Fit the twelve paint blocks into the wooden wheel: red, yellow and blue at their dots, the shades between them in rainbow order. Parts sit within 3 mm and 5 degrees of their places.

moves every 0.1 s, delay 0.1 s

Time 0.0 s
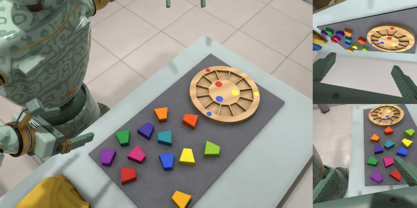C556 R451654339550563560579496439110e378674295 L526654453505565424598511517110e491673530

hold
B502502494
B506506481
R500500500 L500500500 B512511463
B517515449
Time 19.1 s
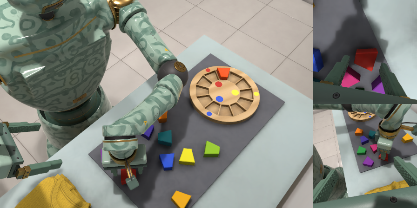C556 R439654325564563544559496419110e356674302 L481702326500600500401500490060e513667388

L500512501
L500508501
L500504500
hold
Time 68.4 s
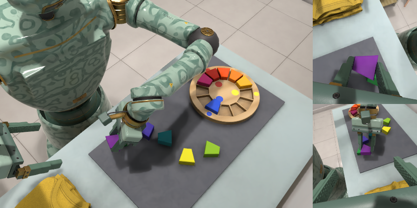C556 R439654325564563544559496419110e356674302 L472691346453588488477501597043e536655410

L536498530501482500500
L536500530501483500500
L537500530500483500500
L537500531500482500500
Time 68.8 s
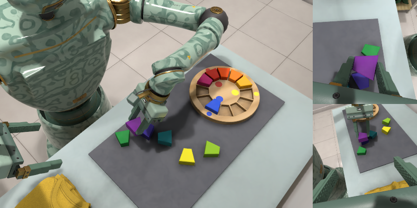C556 R439654325564563544559496419110e356674302 L487690359458587476452501587043e546653431

L537501531501482500500
L536500530501483500500
L537500530500483500500
L537500530500483500500
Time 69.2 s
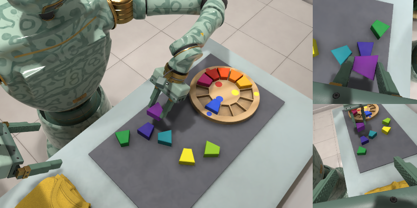C556 R439654325564563544559496419110e356674302 L504690372466587465430501571043e548653455

L537500530501482500500
L537500530501482500500
L537500531500483499500
L537500531500483499500
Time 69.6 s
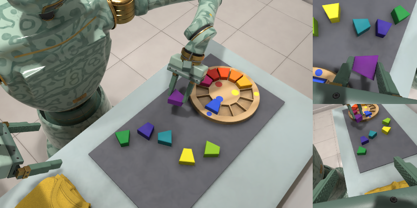C556 R439654325564563544559496419110e356674302 L520690386476587457413501550043e544652478

L536500530501482500500
L536500529501482500500
L532503526500482500500
L525507521500483500500
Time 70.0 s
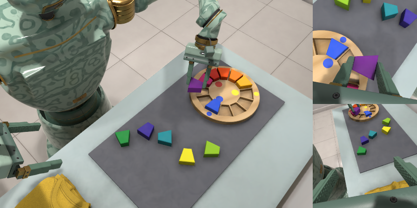C556 R439654325564563544559496419110e356674302 L536690399488587452403501524043e535650495

L516510513500487500500
L508511506500492499500
L503508503500496499500
L501504501
